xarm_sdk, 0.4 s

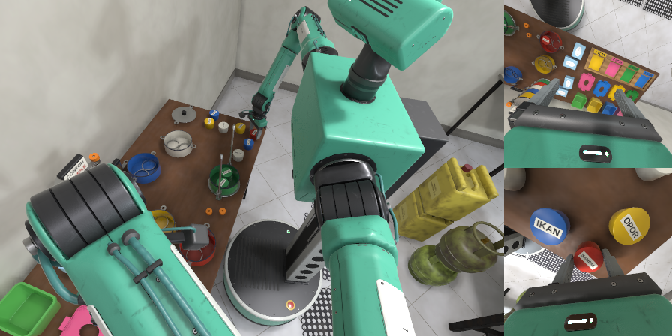R 221 -501 793, 1 0 -100, 57 -82 0, 56. L 427 402 1314, 1 1 -100, 0 100 1, 110. Base. Camera 303 505 1747, -7 -62 -78, -99 -6 13
right.set_servo_cartesian([220.8, -500.7, 792.8, 179.9, -0.4, 35.1])
right.set_gripper_position(429)
left.set_servo_cartesian([426.8, 402.3, 1313.9, 179.3, 0.3, -179.9])
left.set_gripper_position(850)
base.move(0.0, 0.0, 0.0)

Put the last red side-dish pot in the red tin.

right.set_servo_cartesian([220.3, -501.1, 793.2, 179.9, -0.4, 35.1])
right.set_gripper_position(367)
left.set_servo_cartesian([426.7, 402.2, 1314.0, 179.3, 0.4, -180.0])
